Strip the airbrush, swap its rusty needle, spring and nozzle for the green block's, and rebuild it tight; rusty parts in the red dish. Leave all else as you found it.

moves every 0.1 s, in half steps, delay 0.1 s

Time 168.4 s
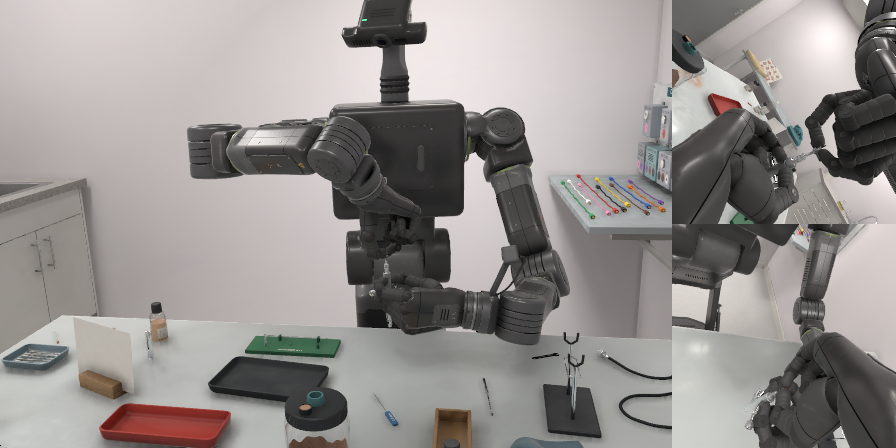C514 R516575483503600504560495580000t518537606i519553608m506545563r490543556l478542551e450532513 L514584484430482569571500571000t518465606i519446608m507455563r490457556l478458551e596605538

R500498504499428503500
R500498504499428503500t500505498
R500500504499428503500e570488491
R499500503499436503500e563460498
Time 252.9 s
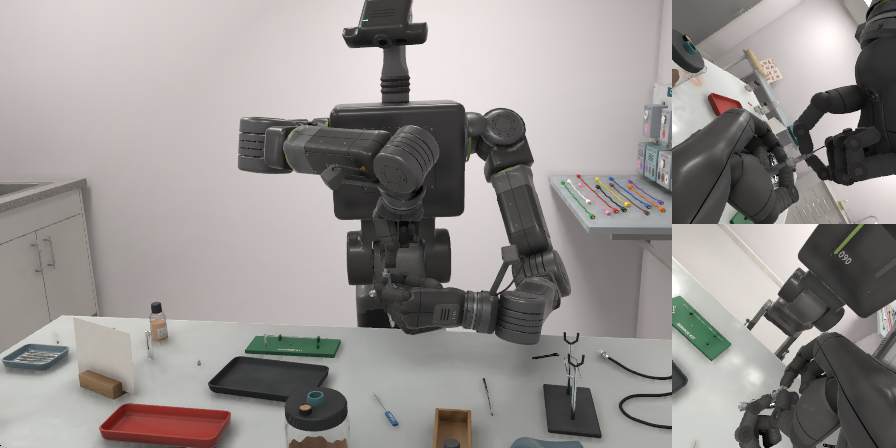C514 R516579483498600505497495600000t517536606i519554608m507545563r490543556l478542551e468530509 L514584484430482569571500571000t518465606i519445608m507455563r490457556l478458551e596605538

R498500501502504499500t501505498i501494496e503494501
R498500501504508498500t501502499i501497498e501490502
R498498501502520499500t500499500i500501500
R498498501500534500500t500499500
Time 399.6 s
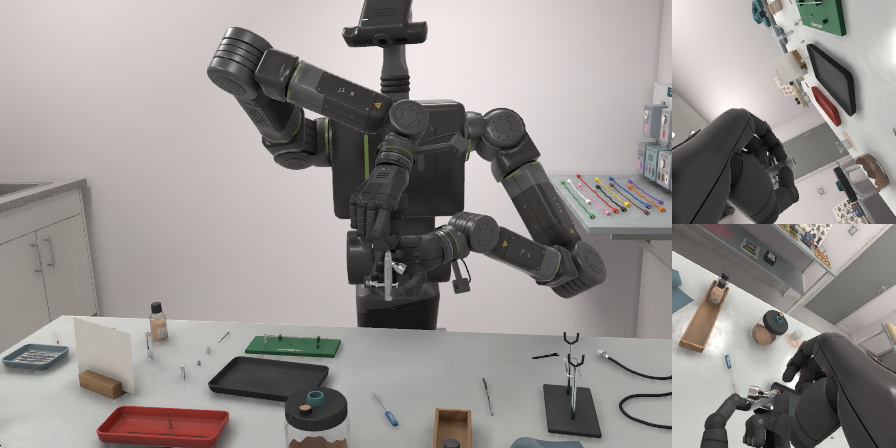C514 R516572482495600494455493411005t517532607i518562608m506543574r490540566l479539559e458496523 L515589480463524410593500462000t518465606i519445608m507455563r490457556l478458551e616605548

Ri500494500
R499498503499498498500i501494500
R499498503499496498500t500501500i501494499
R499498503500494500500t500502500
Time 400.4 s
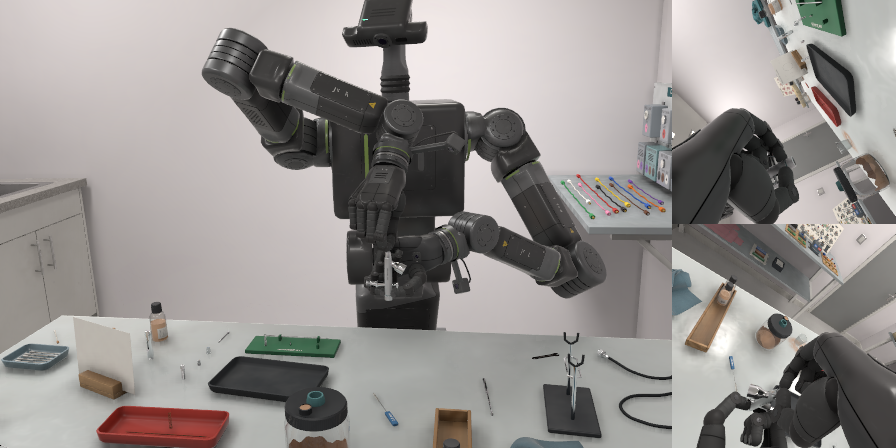C514 R516572482496600494463493407000t517539607i519552608m506543574r490540566l479539559e454497523 L515589480463524410593500462000t518465606i519445608m507455563r490457556l478458551e616605548

R498498501501434502500m500500497r500500497
R498498501500428500500t501503499i501496498m500500497r500500497l500500497e424520521
R500498500502428499500m500500497r500500497
R501498502502428499500m500500497l500501498
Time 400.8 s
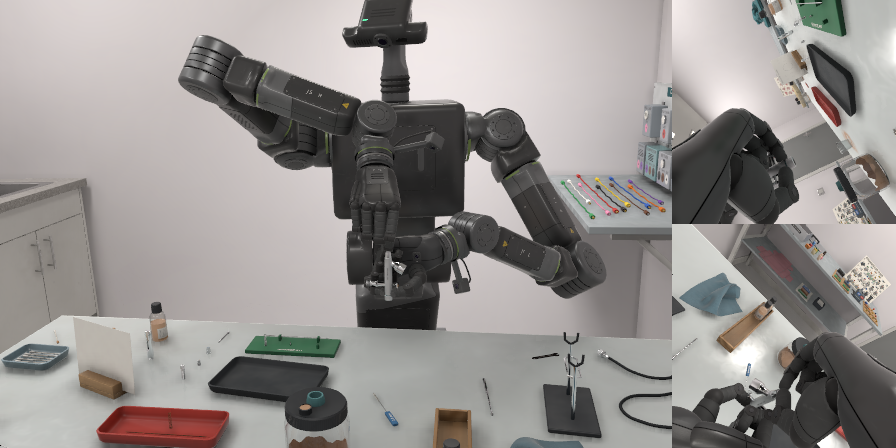C514 R516572482498600493505493400000t517538606i519551608m506543571r490540563l479539557e442499527 L515589480463524410593500462000t518465606i519445608m507455563r490457556l478458551e616605548

R501500502502426499500r500501498l500501498e442528522
R501500502500426500500m500501498
R501498502500426500500
R503498501500428500500
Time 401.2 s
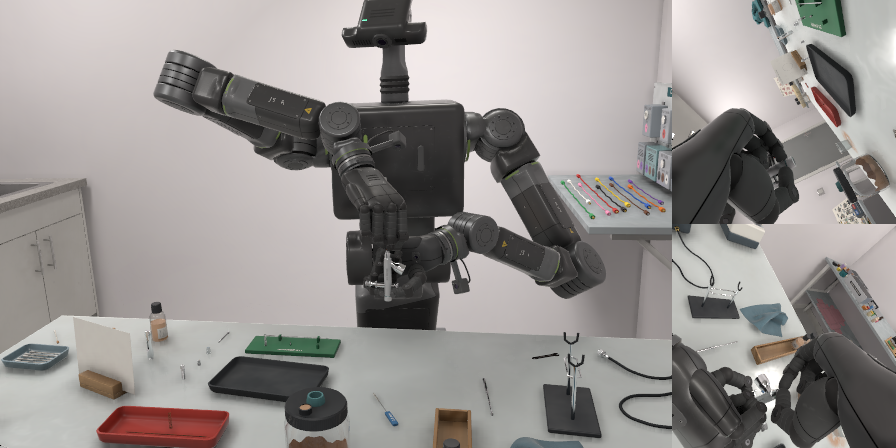C514 R516572482501600495554495416000t518538607i520551608m506543568r490541561l478540555e430504531 L515589480463524410593500462000t518465606i519445608m507455563r490457556l478458551e616605548

R503498501500430500500
R503500501500430500500e481574482
R501500502500426500500
R501500502501426502500
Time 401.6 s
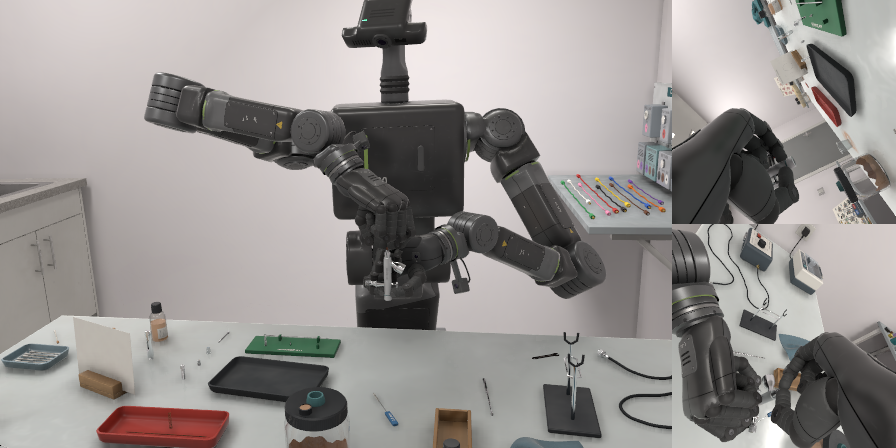C514 R517572482504600496588495452000t518538607i520551608m506544568r490541561l478540555e425515530 L515589480463524410593500462000t518465606i519445608m507455563r490457556l478458551e616605548

R502500504501426502500
R504500505501426502500
R502498505500426500500e544530465
R502498505500426500500
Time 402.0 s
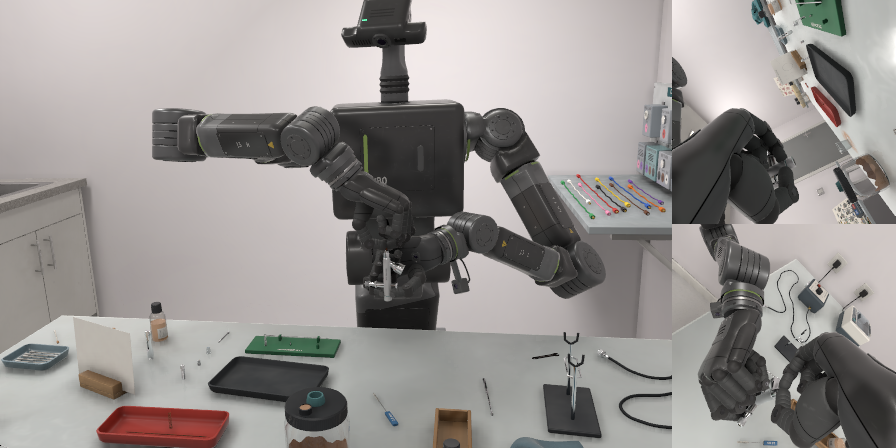C514 R517572482504600499600496503000t518538607i520551608m506544568r490541561l478540555e429527524 L515589480463524410593500462000t518465606i519445608m507455563r490457556l478458551e616605548

R502498504501426502500
R502500504501426502500
R502500504501426502500e573506467
R502500504501428502500
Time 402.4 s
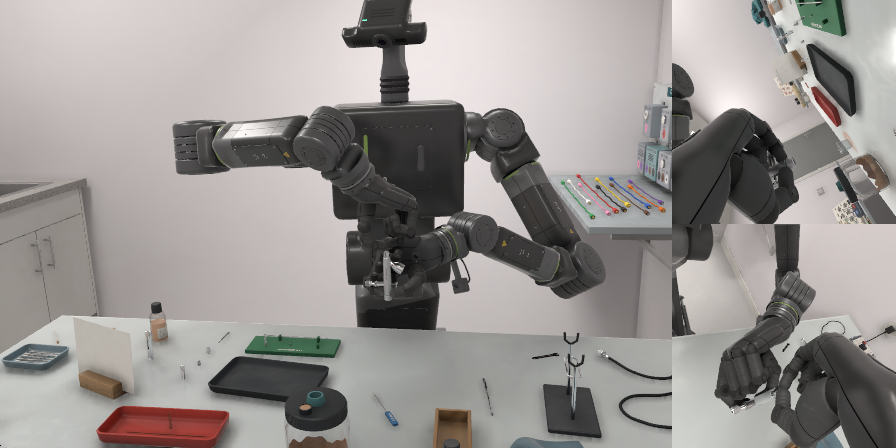C514 R517572482504600502585496553000t518538607i520551608m506544568r490541561l478540555e440532516 L515589480463524410593500462000t518465606i519445608m507455563r490457556l478458551e616605548

R500498504501428502500e580490473
R500498504501428502500
R500498504501428502500e575490486
R500500504501438502500
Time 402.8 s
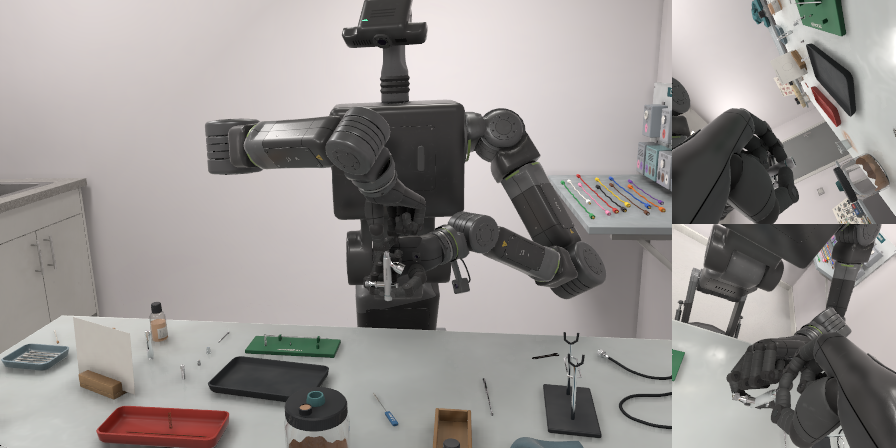C514 R517572483501600505547495588000t518538607i520551608m506544568r490541561l478540555e456531511 L515589480463524410593500462000t518465606i519445608m507455563r490457556l478458551e616605548

R499498503501450502500e550492495
R499498503500472500500
R497500503500490500500
R497502503
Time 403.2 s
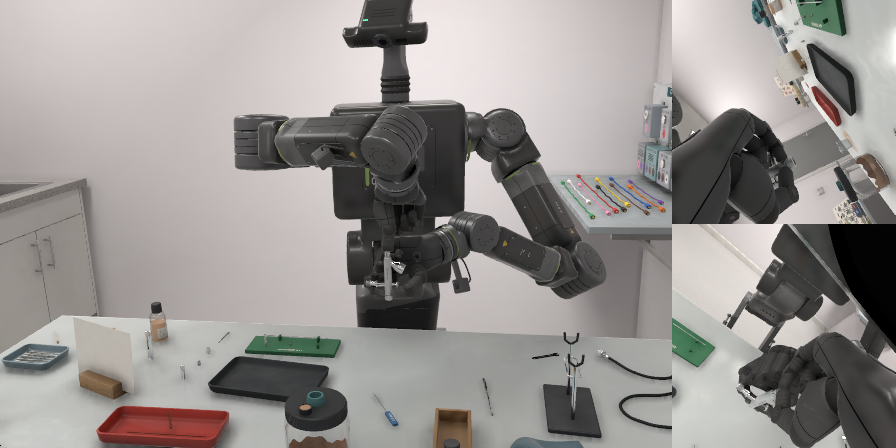C514 R517572483499600505513495599000t518538607i520551608m506544568r490541561l478540555e466529510 L515589480463524410593500462000t518465606i519445608m507455563r490457556l478458551e616605548

hold
hold
Rt500501499i500498499
R499500503497506499500t500501500i500499500
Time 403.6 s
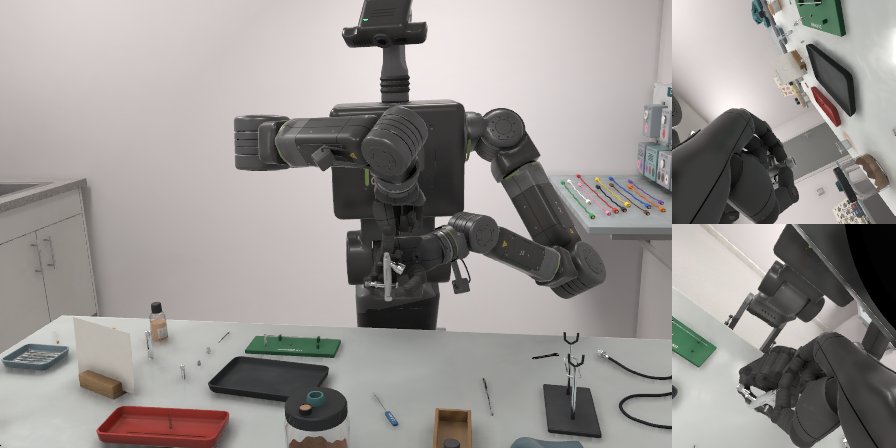C514 R517572483499600506513495599000t518538607i520551608m506544568r490541561l478540555e466529510 L515589480463524410593500462000t518465606i519445608m507455563r490457556l478458551e616605548

R499500503499518498500t500499500i500501500
R499498503500534500500t500498500i500502500
R498498501500558500500t500497500i500503500e447500508
R498498501497578499500t500497500i500503500
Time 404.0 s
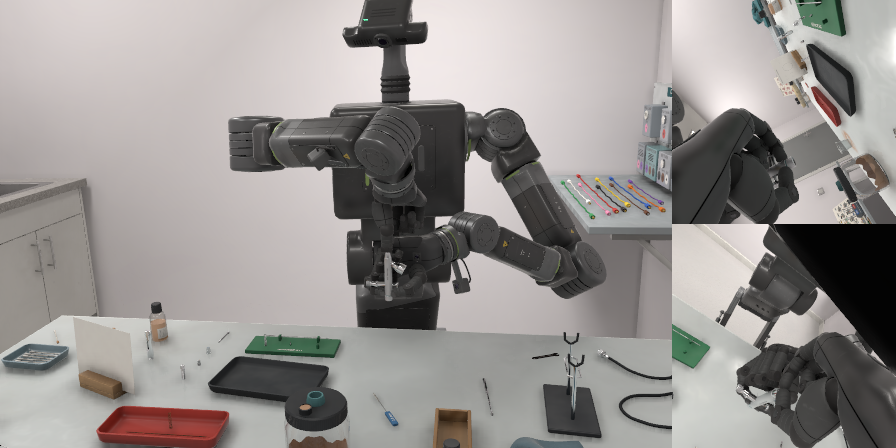C514 R517572483500600505525495597000t517537607i519552608m506544568r490541561l478540555e463530510 L515589480463524410593500462000t518465606i519445608m507455563r490457556l478458551e616605548

R497498499497596497500t500493501i499509500m500500502r500500502l500500502e398492528
R498498501497606497500t500496500m500499504r500499503
R498496501498612496500t500499500m500499505l500500503e390482549
R498496501498612496500t500501499i499502500m500500504r500500502
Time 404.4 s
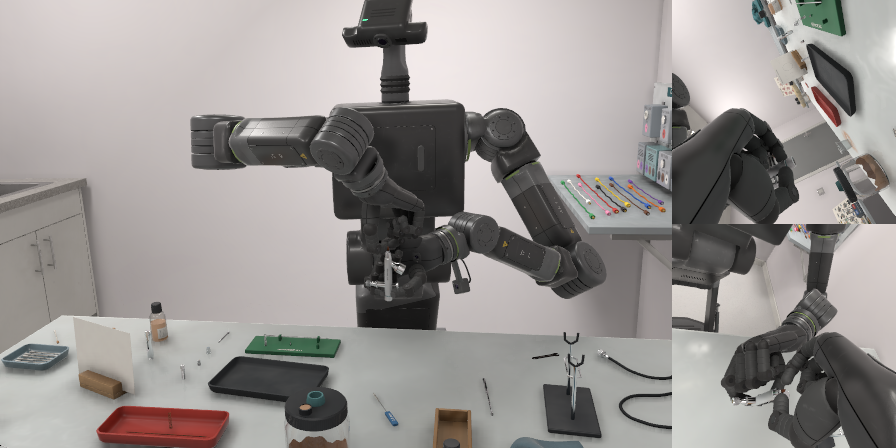C514 R517573482502600502578497562006t517531607i519560608m506544570r490541562l478540556e444529515 L515589480463524410593500462000t518465606i519445608m507455563r490457556l478458551e616605548

R498496501499608498500r500500502l500500502
R499496503499600498500m500500502r500500502e442444552
R501496502497588497500m500500501e470420546
R501496502497576497500l501499501
